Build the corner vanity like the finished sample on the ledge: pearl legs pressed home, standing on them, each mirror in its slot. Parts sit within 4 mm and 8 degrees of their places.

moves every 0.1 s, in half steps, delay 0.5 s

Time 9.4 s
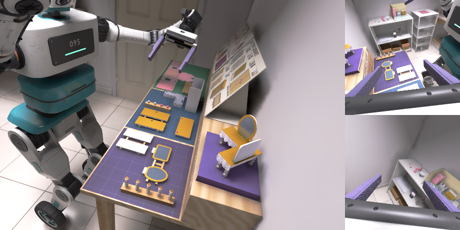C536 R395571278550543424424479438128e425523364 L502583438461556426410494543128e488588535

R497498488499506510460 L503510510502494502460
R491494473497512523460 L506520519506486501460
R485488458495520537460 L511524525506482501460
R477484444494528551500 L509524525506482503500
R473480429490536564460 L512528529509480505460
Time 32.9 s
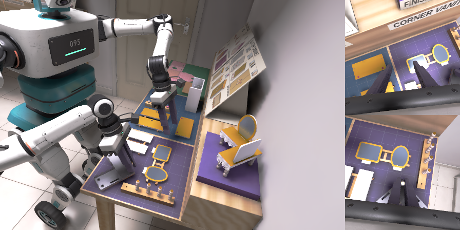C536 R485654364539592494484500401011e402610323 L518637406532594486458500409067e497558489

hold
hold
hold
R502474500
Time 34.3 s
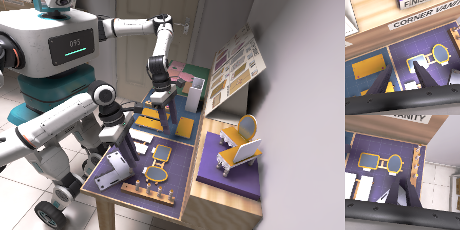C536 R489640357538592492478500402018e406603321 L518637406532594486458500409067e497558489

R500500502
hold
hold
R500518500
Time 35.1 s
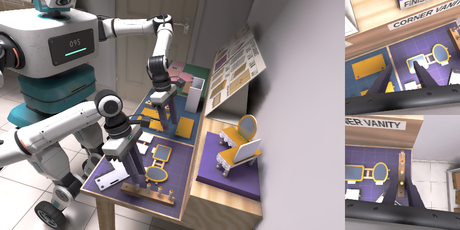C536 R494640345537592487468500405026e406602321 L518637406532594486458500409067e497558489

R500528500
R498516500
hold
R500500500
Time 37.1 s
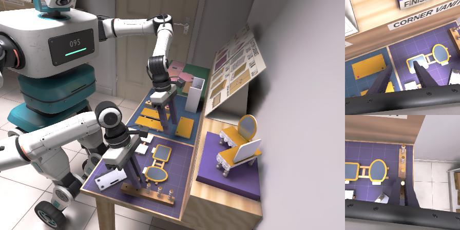C536 R493648345537592487468500405011e403605321 L518637406532594486458500409067e497558489

R470508504500492502500
hold
hold
hold
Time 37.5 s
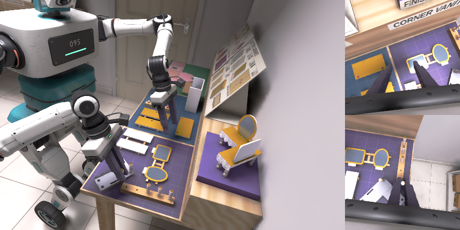C536 R480642346539592490477500403011e390602315 L518637406531594486458500409067e497558489

R482510500
R468520500
R470528500
R480532499
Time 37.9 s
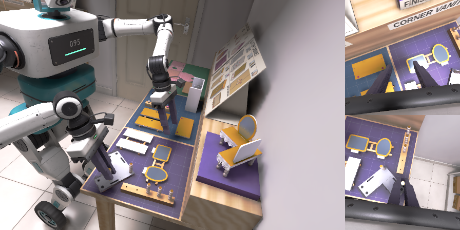C536 R471644347539592494484500401011e382601313 L518637406532594486458500409067e497558489

R490530499
R498526500
R500520500
R500516500
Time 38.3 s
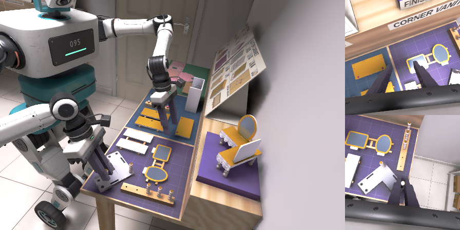C536 R467646347538592494484500401011e379600313 L518637406532594486458500409067e497558489

hold
hold
R500500500
hold
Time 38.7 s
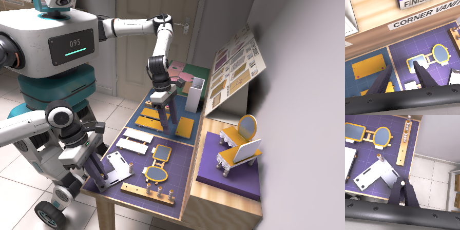C536 R464652347538592494484500401011e375601313 L518637406532594486458500409067e497558489

R500502500
R500508500
R500516500
R500520500
R498528500
R498530500
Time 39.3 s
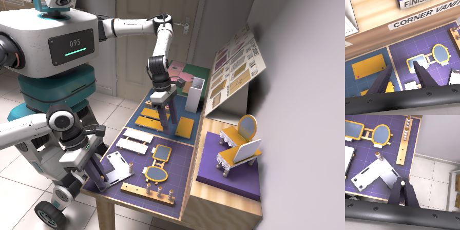C536 R464655347538592494484500401011e374602313 L518637406532594486458500409067e497558489

R500526500
R500518500
R500508500
R500498500
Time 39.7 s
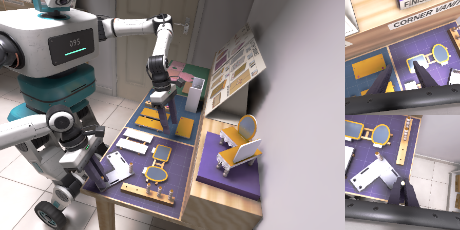C536 R465655347539592493484500401011e374602313 L518637406532594486458500409067e497558489

R500490500
R500488500
hold
hold
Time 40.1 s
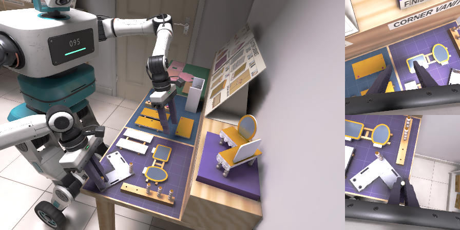C536 R464655347539592494484500401011e374602313 L518637406532594486458500409067e497558489

hold
R500506500
R500512500500500500510
R500510500500500500507
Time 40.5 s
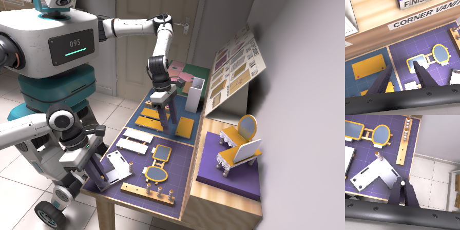C536 R464654347538592494484500401011e374602313 L518637406532594486458500409067e497558489

hold
hold
hold
hold
hold
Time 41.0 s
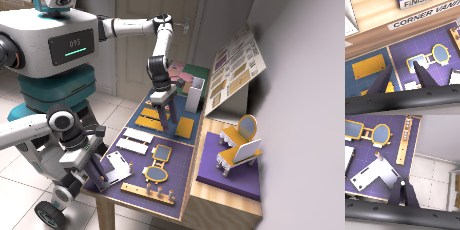C536 R464655347538592494484500401011e374602313 L518637406532594486458500409067e497558489

hold
hold
R500476500
R502452502
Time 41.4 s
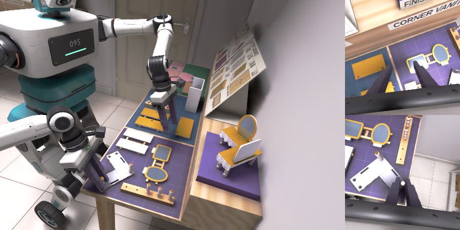C536 R464656347538592494484500401018e374602313 L518637406532594486458500409067e497558489

R512436500500502500500
R530432500500504500500
R558450497500506500500e569498507
R582474494500510500508e585504515
R592492490500512500500
R594500490500512500500
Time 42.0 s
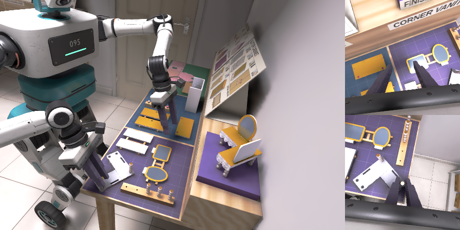C536 R464652347539592494484500401018e375601313 L518637406532594486458500409067e497558489

R592504490500512500500
R586504491500512498500
R569504491498510498500
R549504492498508498500
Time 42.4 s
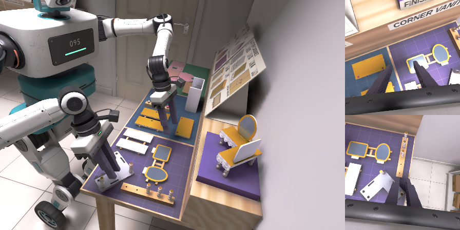C536 R476640346538592492479500402018e389600315 L518637406532594486458501409067e497558489

R526502497
hold
hold
hold
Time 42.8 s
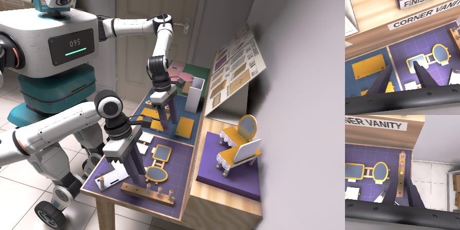C536 R496640344536593489471500404026e407601321 L518637406532594486458501409067e497558489

R500520498
R498538498
R498546498
R500544500
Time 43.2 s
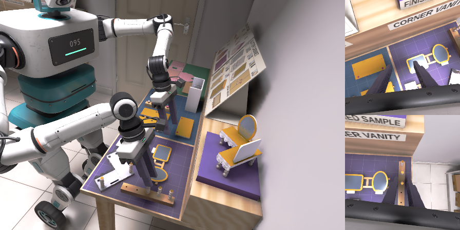C536 R503640343536592487467500405026e413601324 L518637406532594486458501409067e497558489

R500540500
R500530500
R500516500
hold
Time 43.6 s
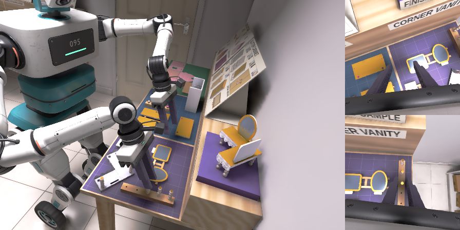C536 R503644343536592487467500405026e411602324 L518637406532594486458500409067e497558489

hold
R500500500500500500474
hold
hold
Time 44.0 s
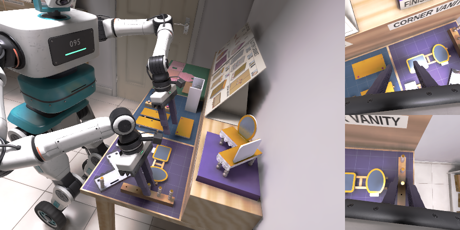C536 R503653343536592487467500406026e410606325 L518637406532594486458500409067e497558489

hold
hold
hold
R500472500
R496444502
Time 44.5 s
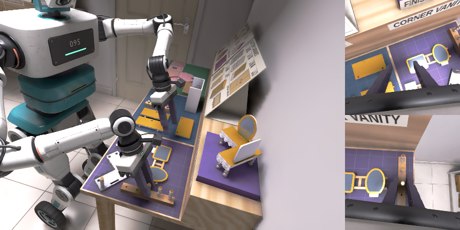C536 R503654343537592487467500406025e409606325 L518637406532594486458500409067e497558489

R481426508500496500500
R460428517500490500500
R438450536500482500500
R422480556500478502500
R422504570500476502500
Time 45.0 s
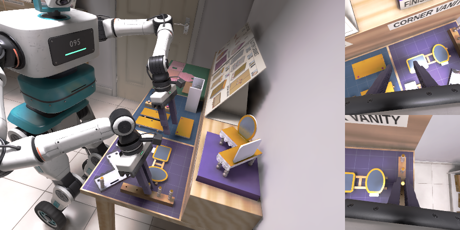C536 R503653343536592487467500406011e410605325 L518637406532594486458500409067e497558489

R425518578500476502500
R431526579502478502500
R437530577502478502500
R450528563500482502500
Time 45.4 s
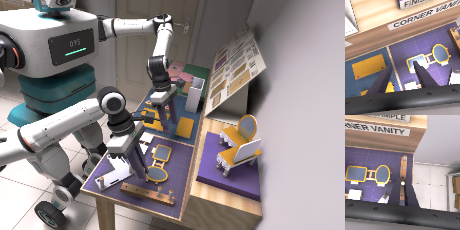C536 R494637348538592490475500403011e406601321 L518637406531594486458500409067e497558489

R466520547500488502500
R483510526
R495504509500498502500
R498502500
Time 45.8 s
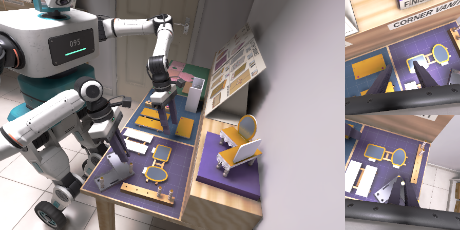C536 R478639364540592496492499400011e399603319 L518637406531594486458500409067e497558489

hold
R501502504
R497506525
R492512545
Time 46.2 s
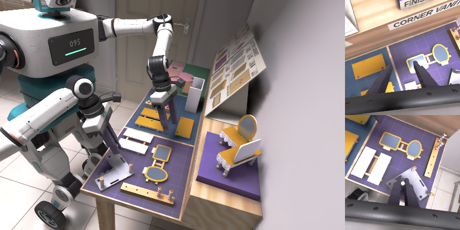C536 R470644374539592500501500400011e398606320 L518637406532594486458500409067e497558489

R490520550
R491530541
R495534523
R499532508
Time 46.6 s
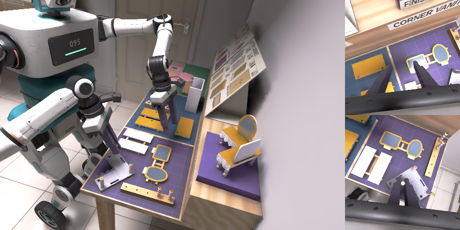C536 R470644374539592500501500400011e398606320 L518637406532594486458500409067e497558489

R500526502
R500518500
R500510498
hold
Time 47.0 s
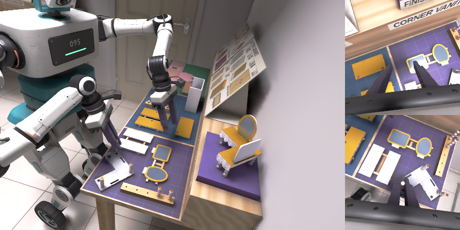C536 R468649384538592500501499400011e404611324 L518637406532594486458500409067e497558489

hold
hold
R500508500
R500516500
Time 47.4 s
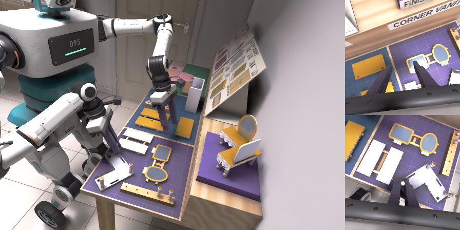C536 R468654385539592500501499400011e402613325 L518637406532594486458500409067e497558489

R500520500
R498528500
R500528500
R500526500
R500518500
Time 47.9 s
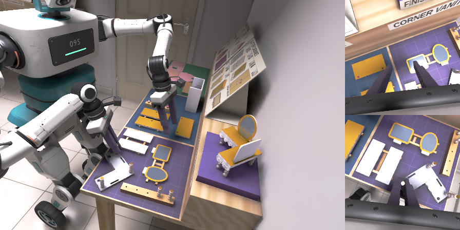C536 R468655385539592500501500400011e401614325 L518637406532594486458500409067e497558489

R500508500
R500498500
R500490500
R500488500
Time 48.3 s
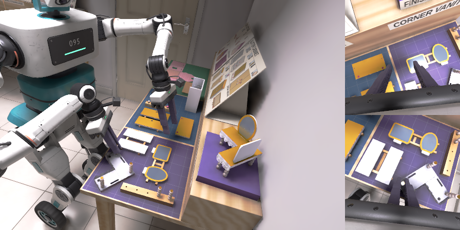C536 R468656385540592500501499400011e401614325 L518637406532594486458500409067e497558489

hold
hold
hold
R500506500
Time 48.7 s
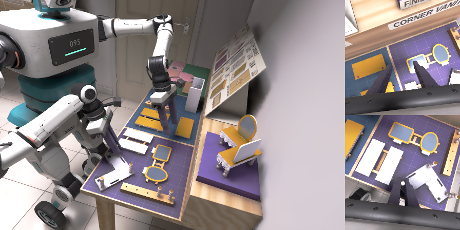C536 R468656385539592500501500400011e401614325 L518638406532594486458500409067e497558489

R500512500500500500510
R500510500500500500507
hold
hold
hold
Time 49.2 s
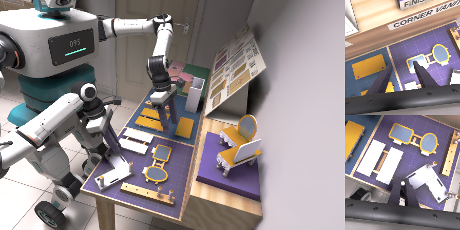C536 R468654385538592500501500400011e402613325 L518637406532594486458500409067e497558489

hold
hold
hold
hold
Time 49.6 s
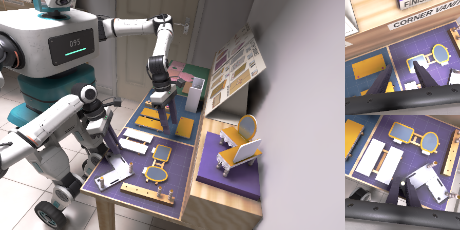C536 R468656385539592500501500400021e401614325 L518637406532594486458500409067e497558489

R500476500
R502450498
R509432493
R520426481500504500500
R539442461500510500500
R559468440500514500508
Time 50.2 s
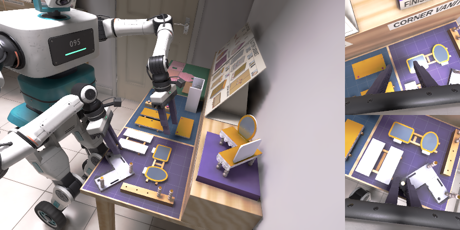C536 R468656385538592500501500400018e401614325 L518637406532594486458500409067e497558489

R570488431500516500500
R572498428500516500500
R572504428500516498500
R572506428500516498500
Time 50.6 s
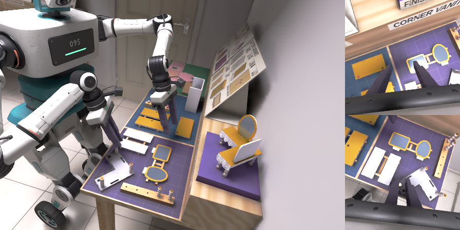C536 R470642383539592500500500400018e406608324 L518637406532594486458500409067e497558489

R570508429500516498500
R570506431500516498500
R570506433498516498500
R566506435498514498500
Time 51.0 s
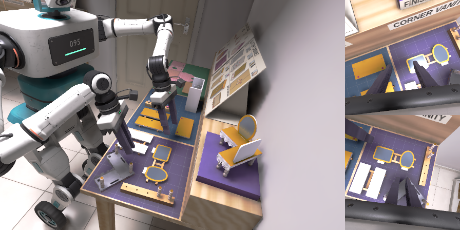C536 R484638369538593496489500401018e409604324 L518637406532594486458500409067e497558489

R552506447498512498500
R538504463500510498500
R520502481
R507500495
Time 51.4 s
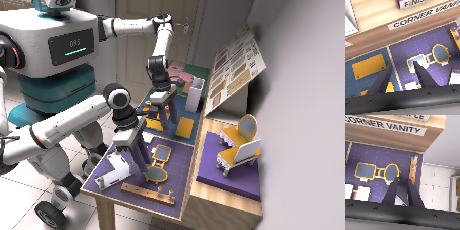C536 R498639355537592492478501402026e412602325 L518637406532594486458501409067e497558489

R502500498498500498500
hold
R500504500
R500518500
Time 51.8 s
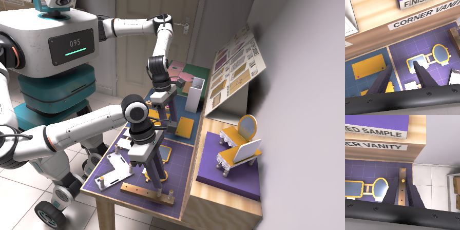C536 R511640342536593488468500405026e418599328 L518637406532594486458501409067e497558489

R500536500
R500546500
R500546500
R500540500
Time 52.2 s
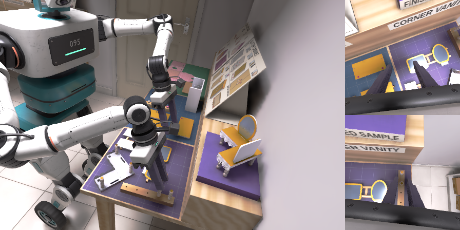C536 R512640341537592487467500405026e419599328 L518637406532594486458500409067e497558489

R500530500
R500514502
hold
R500500500
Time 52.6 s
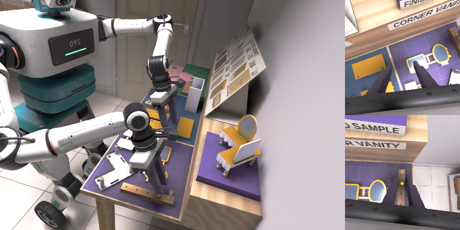C536 R512647341536592487467500406026e417602329 L518637406532594486458500409067e497558489

R500500500500500500474
hold
hold
R500500500
